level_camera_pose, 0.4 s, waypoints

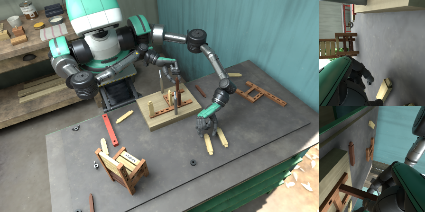R 20 717 815, 35 52 -78, 91 1 41, 3, tips 16 33 124, 16 57 125, 7 45 63, -10 43 56, -22 42 51. L 136 795 541, 6 71 -70, 100 -1 8, 22, tips 15 -21 124, 15 -73 125, 7 -43 74, -10 -40 66, -22 -39 60. Base. Camera 843, -7 74 67, 100 9 0
R505679454535552422591501541003t500500500i500500500m500500500r500500500l500500500 L534699385506571430600499508022t500500500i500500500m500500500r500500500l500500500 B500500500

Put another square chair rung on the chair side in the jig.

R505679454535552422591501541000t500504499i500496499m500500501l501500500 L534701385506571430600499508021t500498500m500499499l500500499
